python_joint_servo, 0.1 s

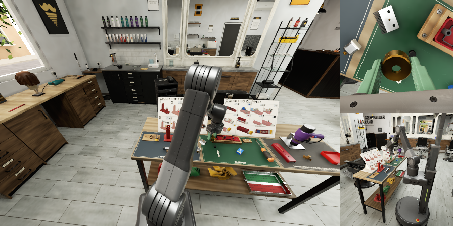R joints 34 42 83 0 55 -57, 452 -349 952, 0 0 -100, 39 -92 0, 41. Torso joints 492. Base. Camera -80 -9 1551, 82 -6 -57, -8 -100 0
arm.servo_j([0.601, 0.737, 1.447, -0.004, 0.952, -0.996])
arm.gripper.move(0.041)
torso.move(0.492)
base.move(0.000, 0.000, 0.000)

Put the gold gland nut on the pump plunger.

arm.servo_j([0.506, 0.694, 1.480, 0.006, 0.968, -1.204])
arm.gripper.move(0.028)
